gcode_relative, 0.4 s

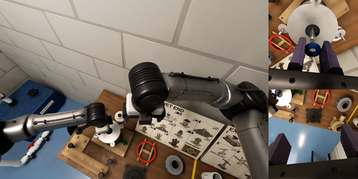R 378 -31 490, 0 0 -100, 0 -100 0, 94. L 417 145 239, 0 0 -100, 97 24 0, 29. Base. Camera 230 -1 876, 54 -1 -84, -2 -100 0

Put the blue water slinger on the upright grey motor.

T2 G91 G1 X0.3 Y0.0 Z-6.3 A0.0 B0.0 C0.0 S18.6
